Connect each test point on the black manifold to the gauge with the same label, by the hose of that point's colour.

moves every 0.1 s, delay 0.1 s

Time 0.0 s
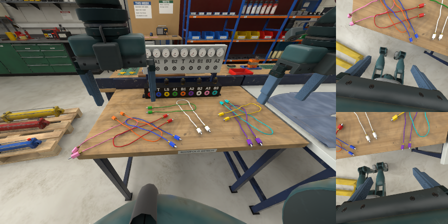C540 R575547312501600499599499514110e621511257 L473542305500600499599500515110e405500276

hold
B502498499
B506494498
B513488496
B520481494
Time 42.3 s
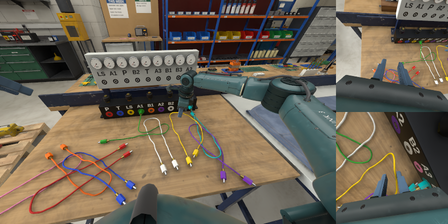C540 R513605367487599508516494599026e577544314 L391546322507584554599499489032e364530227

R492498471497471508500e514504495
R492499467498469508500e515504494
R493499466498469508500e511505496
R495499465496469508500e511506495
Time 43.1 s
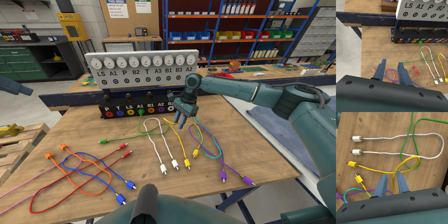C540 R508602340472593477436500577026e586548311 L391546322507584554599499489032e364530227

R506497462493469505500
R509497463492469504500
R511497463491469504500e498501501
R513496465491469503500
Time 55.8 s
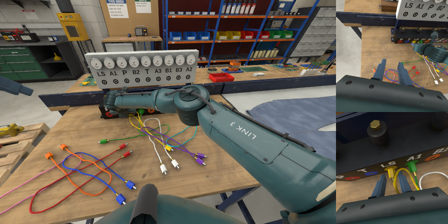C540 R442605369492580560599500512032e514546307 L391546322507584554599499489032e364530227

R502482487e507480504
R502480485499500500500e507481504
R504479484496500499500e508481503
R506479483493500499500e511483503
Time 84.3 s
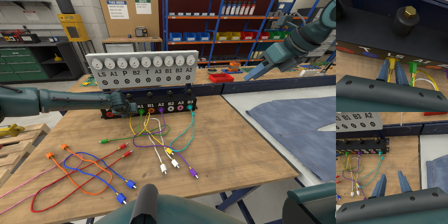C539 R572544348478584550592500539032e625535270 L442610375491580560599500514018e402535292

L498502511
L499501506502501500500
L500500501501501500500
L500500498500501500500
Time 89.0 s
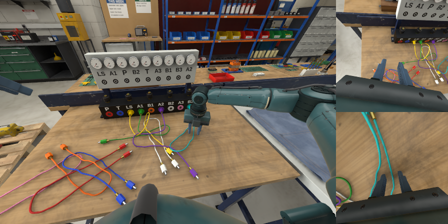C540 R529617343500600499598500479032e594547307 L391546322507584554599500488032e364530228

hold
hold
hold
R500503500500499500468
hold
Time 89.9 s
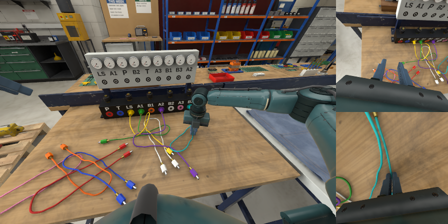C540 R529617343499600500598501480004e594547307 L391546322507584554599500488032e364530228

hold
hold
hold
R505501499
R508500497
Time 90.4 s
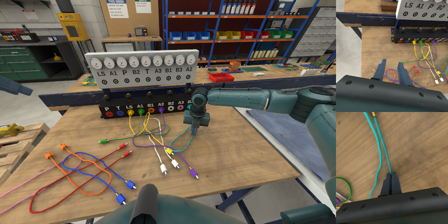C540 R529617343499600500598501480003e594547307 L391546322507584554599500488032e364530228

R512497495
R515495493
R519494491500502500500
R524495489500504500500e521494485
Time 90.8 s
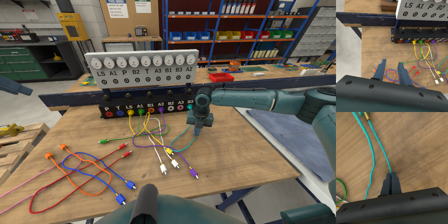C540 R533616341500600500598500480003e597546304 L391546322507584554599500488032e364530228

R529496487500505500500
R532497485500506500500
R534498484500508500500
R534498484500508500500
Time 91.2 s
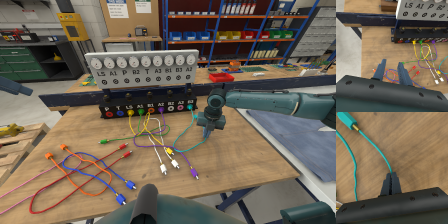C540 R544614336500600500596500473003e607545296 L391546322507584554599500488032e364530227

R533498484499507500500
R532498485499506499500
R530500486500505499500
R527501487500504500500
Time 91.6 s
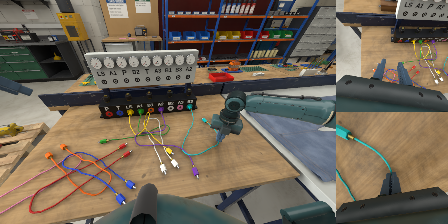C540 R558614329499600499593500463003e617545284 L391546322507584554599500488032e364530227

R524502489
R520502491
R514502493
R509502495
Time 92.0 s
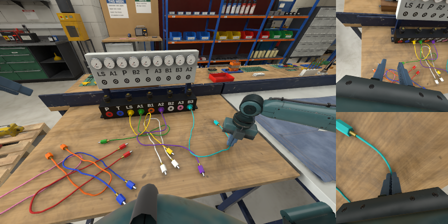C540 R568614325499600500591501460003e623546274 L391546322507584554599500488032e364530227

R505501498
hold
hold
hold
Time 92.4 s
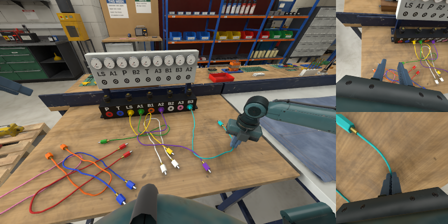C540 R571615323499600500592500460003e624546272 L391546322507584554599500488032e364530227

hold
hold
hold
hold
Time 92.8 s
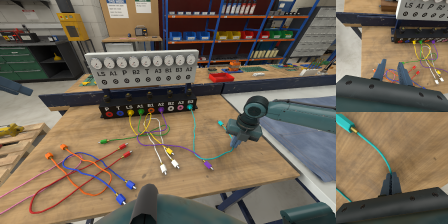C540 R571615323499600500591500460003e624546272 L391546322507584554599500488032e364530227

R500500500500500500523
hold
hold
hold
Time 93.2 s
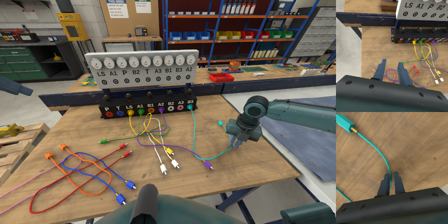C540 R571615323499600500591500460022e624546272 L391546322507584554599500488032e364530227

hold
hold
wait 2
R497500500500500500497
R494498501
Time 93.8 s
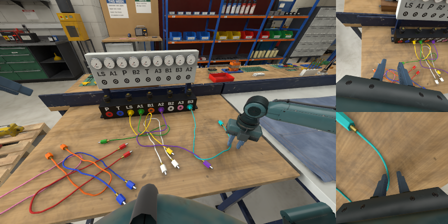C540 R571615323499600500591500460026e624546272 L391546322507584554599500488032e364530227

R491493502
R490487502
R490480500500498500500
R490476497500495500500
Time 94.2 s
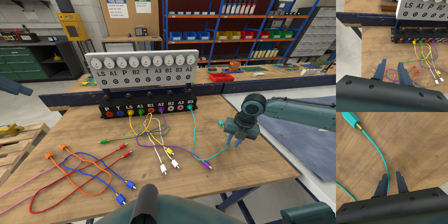C540 R568612324499600500592500460023e623545274 L391546322507584554599500488032e364530227

R487480491500488500500e498492503 Le500500500
R484486486500481500500
R480493481500474500500
R477497478500470500500
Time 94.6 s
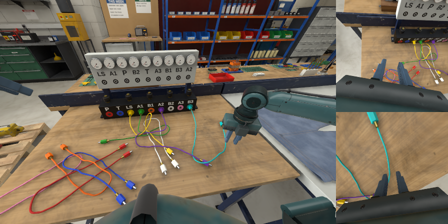C540 R561603320500600500598500479023e622543276 L391546322507584554599500488032e364530227

R476499476499468500500
R476500476499468500500
R475500476500469500500
R475500476500469501500
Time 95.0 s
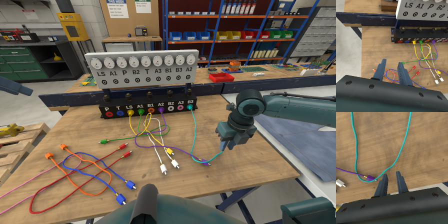C540 R553603311501600500598499519023e621543279 L391546322507584554599500488032e364530227

R476501476500470501500e490496515
R478503478499472500500
R483506483500478500500
R488510488500485500500
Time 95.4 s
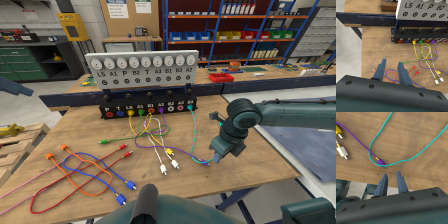C540 R543604301500600501581499559023e616542286 L391546322507584554599500488032e364530227

R494511493500492500500
R498509498
hold
hold
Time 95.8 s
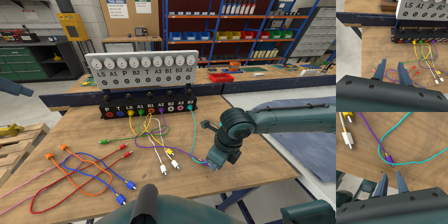C540 R540608297501600501571499570023e614544289 L391546322507584554599500488032e364531227

hold
hold
hold
R503503501499494500494
R506506501499487501500
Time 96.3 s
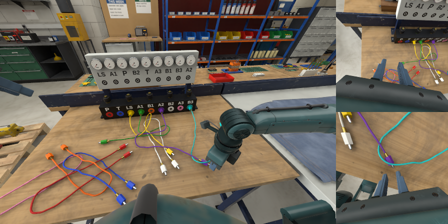C540 R540608297500600501571499570023e614544289 L391546322507584554599500488032e364530227

R508510501499482501500
R508513501499482500500
R504516502500488500500
R499516503500495500500
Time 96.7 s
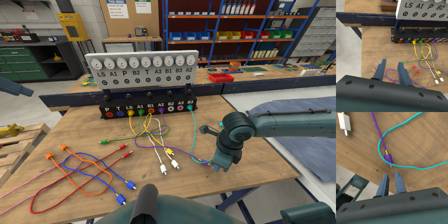C540 R543614298500600500552500586017e616546286 L391546322507584554599500488032e364530227

R495511503
R493505504
R493501504
R495500503
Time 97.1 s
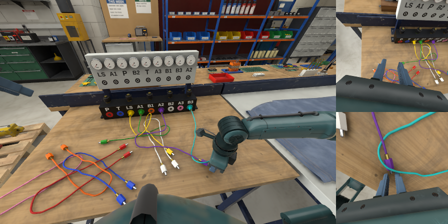C540 R541617300500600499551501586017e614548288 L391546322507584554599500488032e364530227

R497500502
hold
R500500500
R500500500500500500483
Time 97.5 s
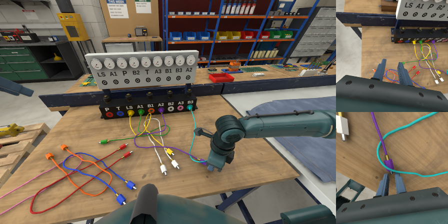C540 R540617300500600499551501586017e613548290 L391546322507584554599500488032e364530227

hold
hold
hold
hold
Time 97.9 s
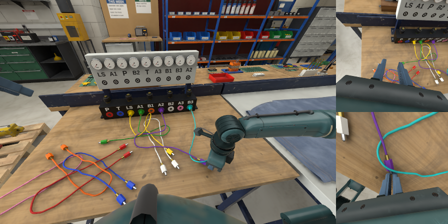C540 R540617300500600499551501586006e613548290 L391546322507584554599500488032e364530227

hold
R504499497
R509497495
R517495492
R525494491
R534494492
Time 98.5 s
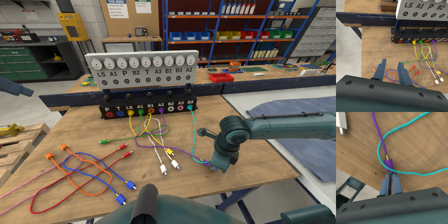C540 R543616298500600500551501586006e616547286 L391546322507584554599500488032e364530227

R540495495
R544496498
R546496499499499500500
R547497501499498500500
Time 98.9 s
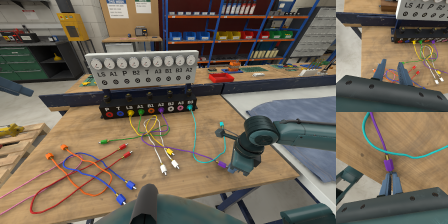C540 R559614296499600500551501586006e627546266 L391546322507584554599500488032e364531227

R547498503500497500500e508503451
R546499504500495499500e504505457
R546500505500495499500e501506464
R546500506500495500500
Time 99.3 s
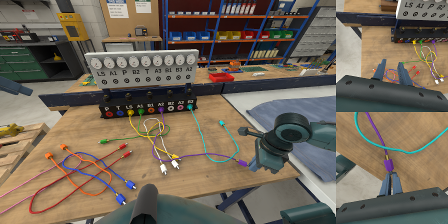C540 R581612298500600500546501589006e631547241 L391545322507584554599500488032e364530228

R546501506500494500500
R541501506499494500500
R535502506500495500500
R518505506500497499500
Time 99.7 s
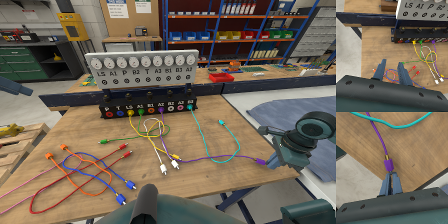C540 R597613300499600499540501592006e631548234 L391546322507584554599500488032e364530228

R503508505
R495509504500499500500
R495507502
hold
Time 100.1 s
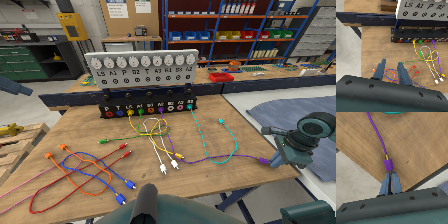C540 R601615302500600499537501593006e631547235 L391546322507584554599500488032e364530227

hold
hold
hold
hold
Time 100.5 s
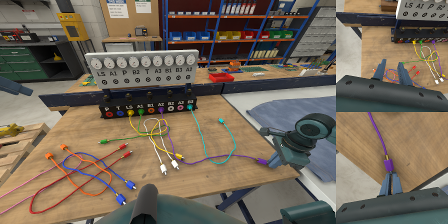C540 R600616303500600499537501593006e631547236 L391546322507584554599500488032e364530227

hold
hold
hold
R500500500500500500520
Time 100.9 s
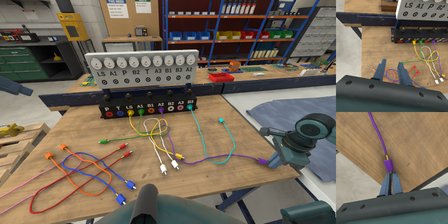C540 R600616303500600499537501593006e631547236 L391546322507584554599500488032e364530227

hold
hold
hold
hold
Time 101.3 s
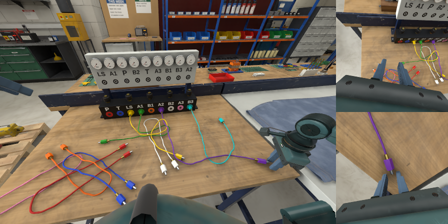C540 R600616303500600499537501593026e631547236 L391546322507584554599500488032e364530227

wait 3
R500495500500500500506
R499488500
R498479501501501500500
R495474502e500503498
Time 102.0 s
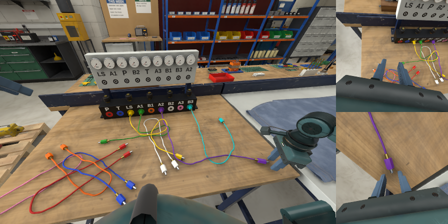C540 R600613303500600499537501593032e631547235 L391546322507584554599500488032e364530227

R484475504500504499500e501504508
R472480507500508499500
R457488511500513500500
R447495514500516500500
